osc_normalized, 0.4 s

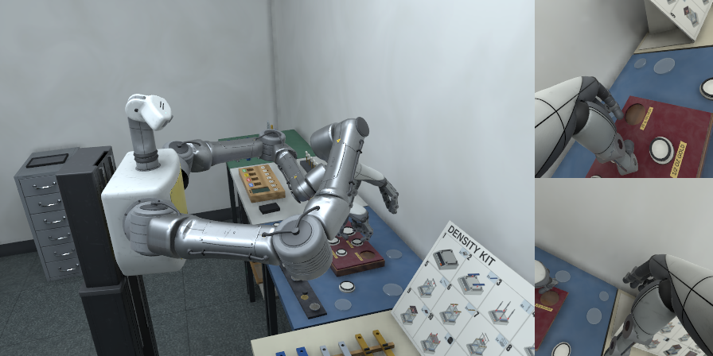R 647 -115 274, 0 0 -100, 100 0 0, 104, tips 9 -10 133, 25 112 135, 7 113 135, -11 113 131. L 655 49 70, 3 -1 -100, -90 44 -3, 22, tips 15 -24 122, 17 -78 124, 7 -47 76, -11 -45 67. Base. Camera 336 -1167 851, 4 91 -40, 100 -7 -6

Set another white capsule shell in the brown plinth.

[0.000, -0.004, -0.001, 0.000, 0.000, 0.000, -1.00, 0.000, 0.000, 0.000, 0.000, 0.000, 0.000, 0.000, 0.000, 0.000, 0.000, 0.000, 0.000, -0.222, -0.529, -0.026, -0.008, 0.006, 0.068, 0.56, 0.000, 0.000, 0.000, 0.000, 0.000, 0.000, 0.000, 0.001, 0.007, 0.000, 0.010, 0.012, 0.000, 0.000, 0.000]
